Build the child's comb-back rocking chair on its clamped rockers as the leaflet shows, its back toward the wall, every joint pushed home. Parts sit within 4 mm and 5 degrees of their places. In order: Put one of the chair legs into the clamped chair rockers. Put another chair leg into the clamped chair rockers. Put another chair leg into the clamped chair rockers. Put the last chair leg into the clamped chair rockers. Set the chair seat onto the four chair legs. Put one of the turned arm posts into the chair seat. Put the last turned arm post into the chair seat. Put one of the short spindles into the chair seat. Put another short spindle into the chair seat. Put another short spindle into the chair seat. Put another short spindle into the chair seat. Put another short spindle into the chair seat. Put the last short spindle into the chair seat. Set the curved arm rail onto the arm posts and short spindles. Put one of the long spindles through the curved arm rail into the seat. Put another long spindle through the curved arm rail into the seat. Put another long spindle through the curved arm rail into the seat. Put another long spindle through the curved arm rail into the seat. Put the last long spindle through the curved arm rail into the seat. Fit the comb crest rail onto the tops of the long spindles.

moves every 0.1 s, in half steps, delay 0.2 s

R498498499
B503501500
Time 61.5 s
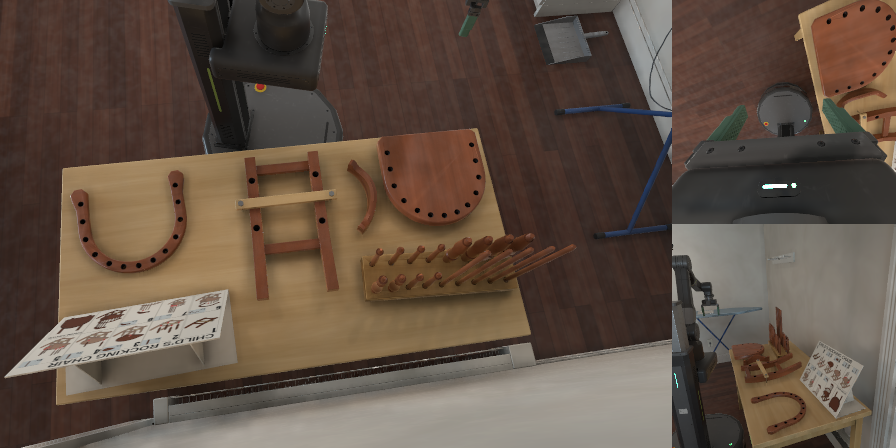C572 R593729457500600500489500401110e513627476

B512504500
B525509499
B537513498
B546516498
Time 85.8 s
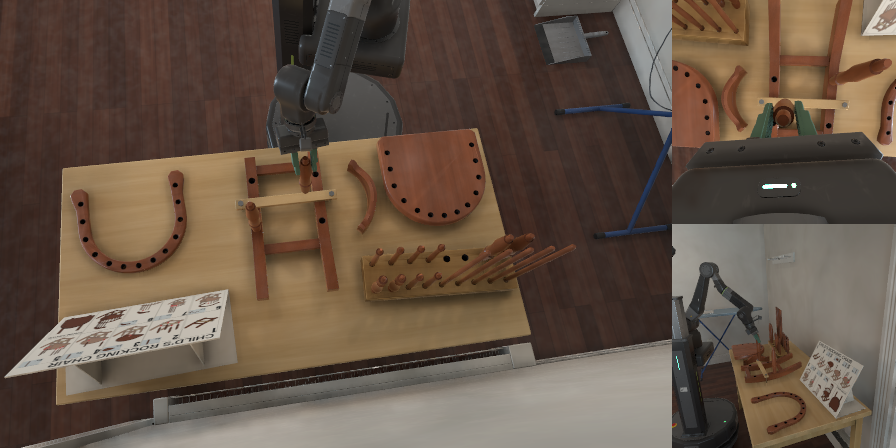C572 R494765368510593463403501476030e524639439

R400506534501508503500
R403514532500508500500
R412522530500508500500
R439530520
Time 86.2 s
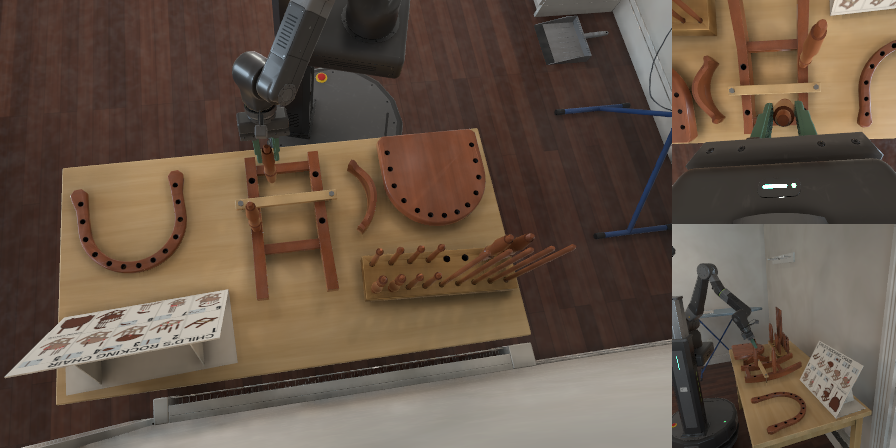C572 R472767375507593463401500483030e512641440

R468530512499502502500
R488518504499502502500
hold
hold
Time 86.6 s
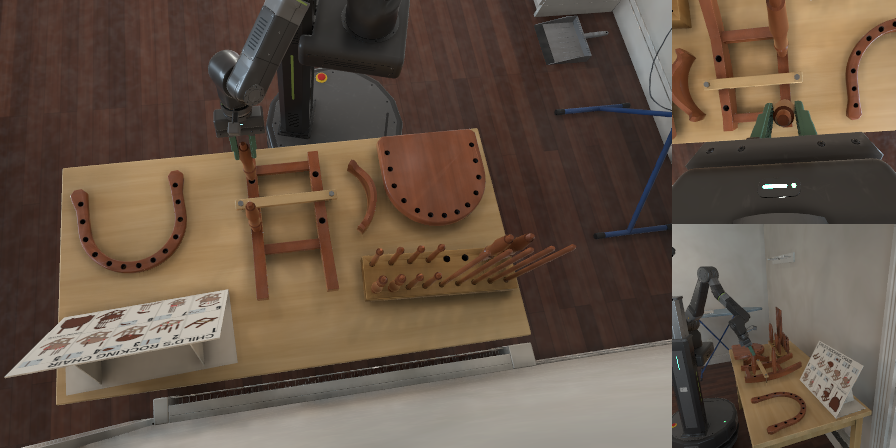C572 R462773378506593463401500485030e505645438

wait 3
R504498501
hold
R504498501
hold
hold
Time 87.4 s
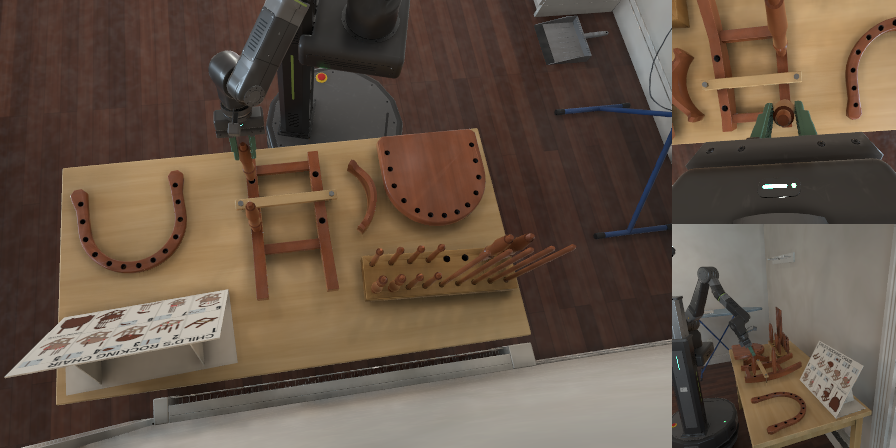C572 R463773378505593463401500485030e505645438

R502508501
R502520501
R502524501
R501524503
R503524503
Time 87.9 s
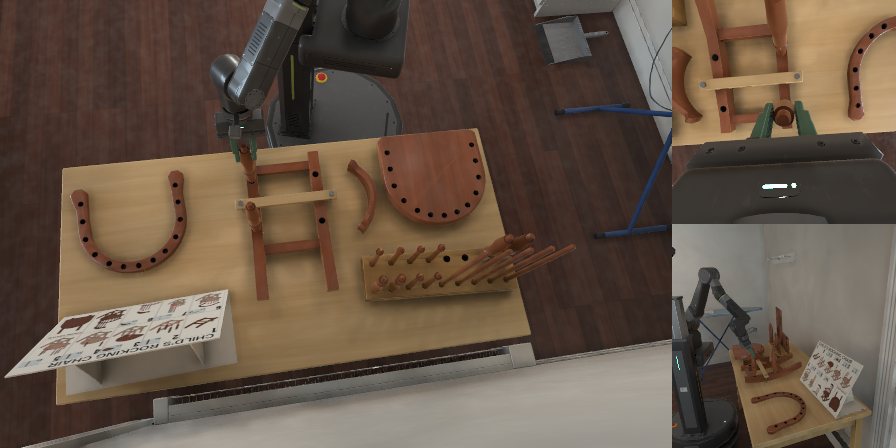C572 R463777378505593463401500485030e504647436

R504520501
R502510501
hold
hold
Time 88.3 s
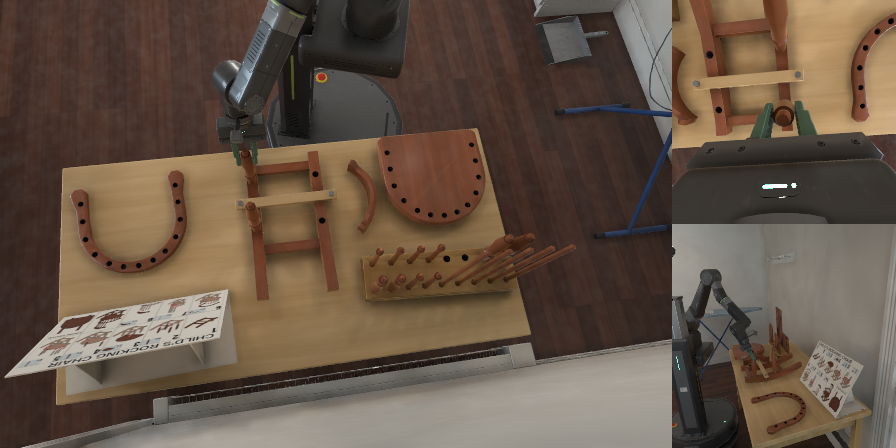C572 R463780378505593463401500485030e502649434

R501504503501500503514
hold
hold
R502504501500500500500
hold
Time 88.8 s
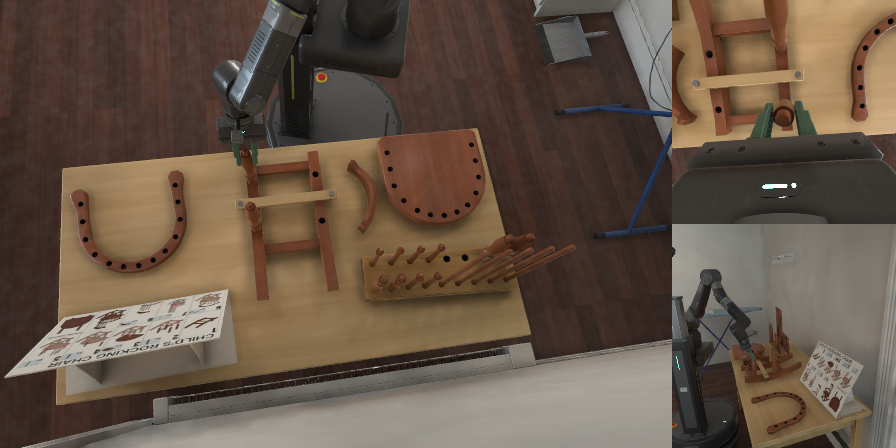C572 R463780378505593463401499485030e502649434

hold
R501496503
hold
hold
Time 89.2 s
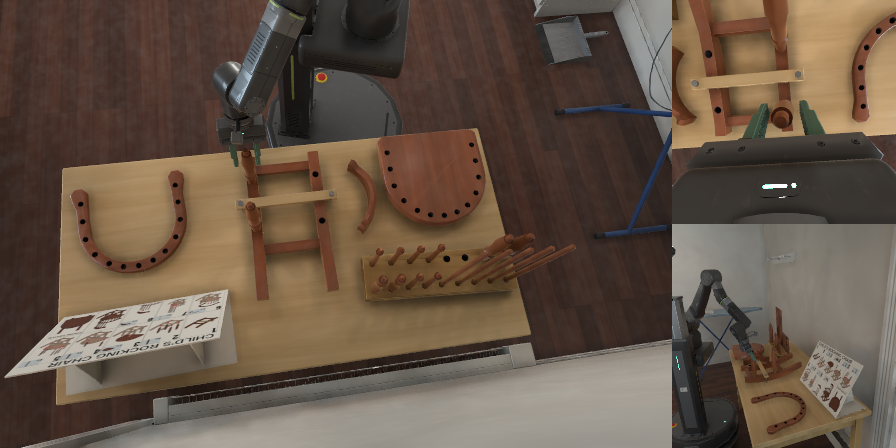C572 R463781378505593463401499485044e502650434

hold
hold
R502474501
R502448501
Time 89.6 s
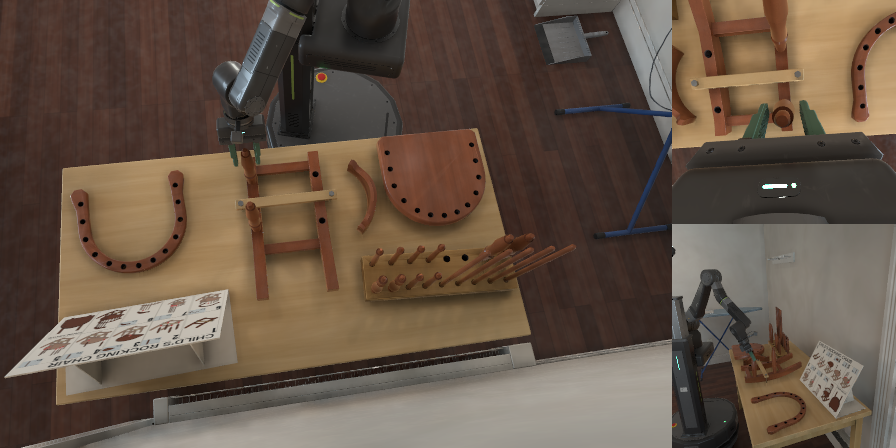C572 R463781378505593463401499485044e502650434

R503434503
R503432503500500500504
R506434500
R517442495500498500500
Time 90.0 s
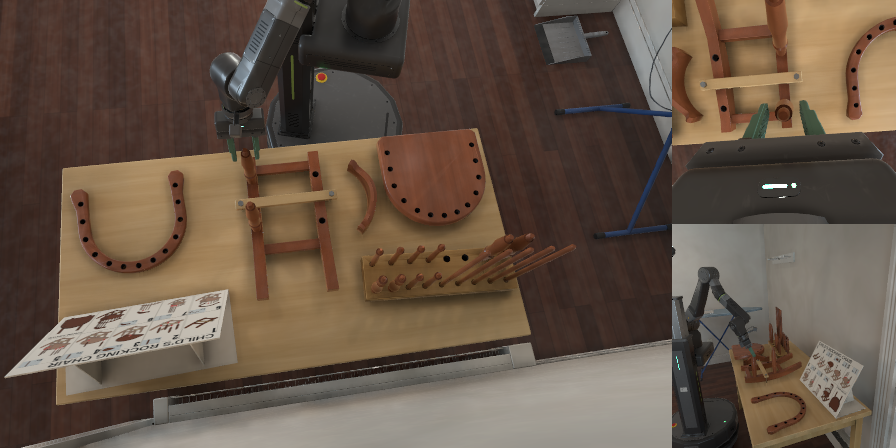C572 R463768378505593463401499485044e507643440

R543454486500496500500
R571464479500494500500
R593476472500492500500
R601486469500492500500
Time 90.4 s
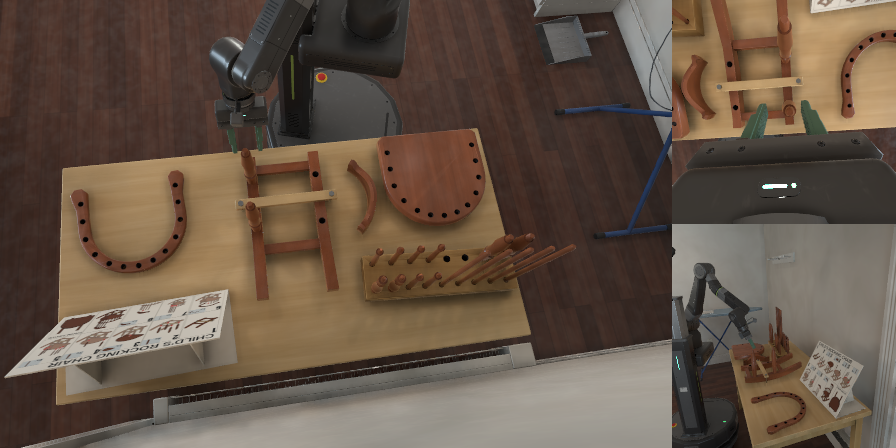C572 R469758376506593463401499483048e515638445

R605494468500490500500
R605496468500488500500
R605498468500486500500
R605500468498486499500
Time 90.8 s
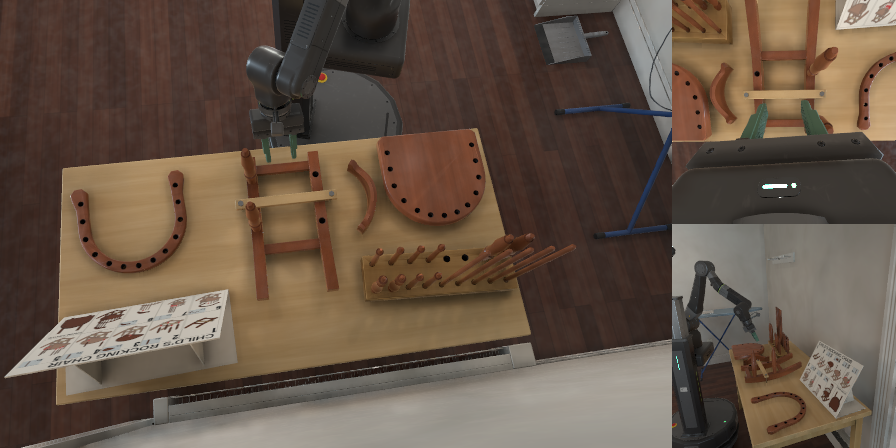C572 R491756369508593464403499477048e526635444

R605502470499484497500
R605502470501482498500
R605500468500482500500
R607500471498480499500
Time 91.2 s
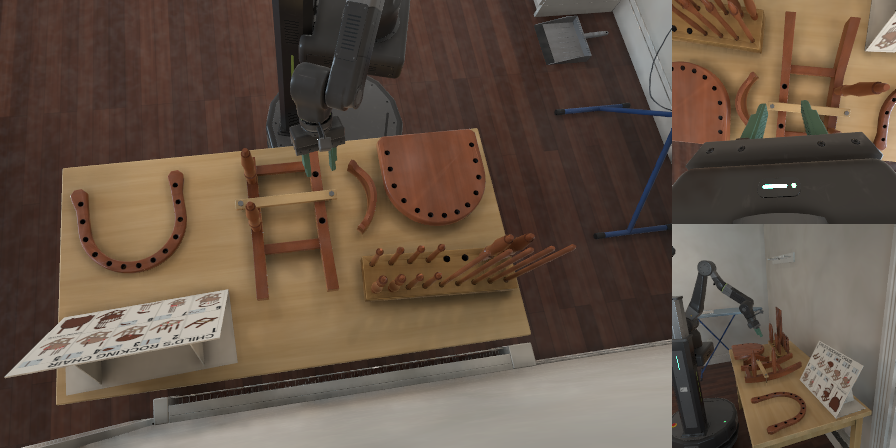C572 R514756361512593465406499465048e535636441

R607500471499480497500
R605500470501480498500
R605500470500480500500
R605498470498480499500
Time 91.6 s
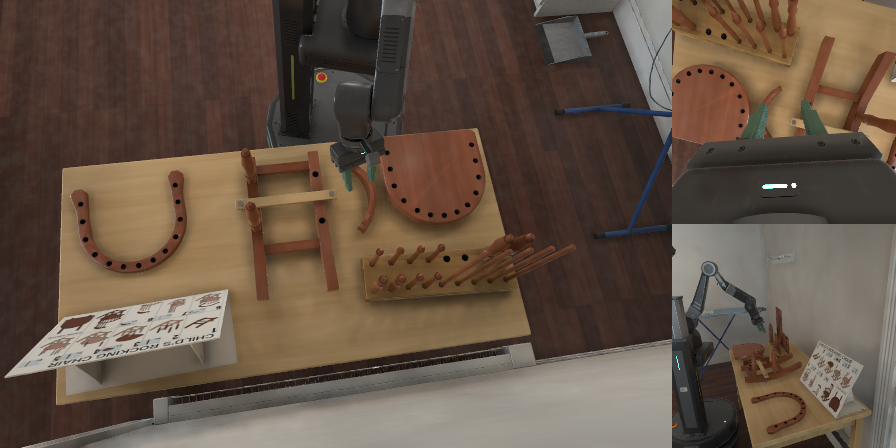C572 R540757353518593468413500450048e545637438

R606498473498482499500
R606496473500482500500
R605498470501484498500
R603498470499486497500
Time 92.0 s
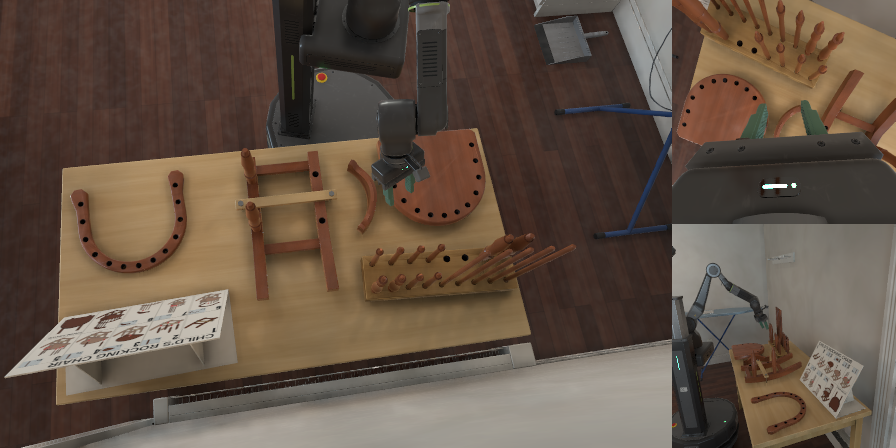C572 R561756347522593470420499440048e554640434

R604498472498486499500
R603496474500486500500
R604498472501488498500
R604500472499490497500
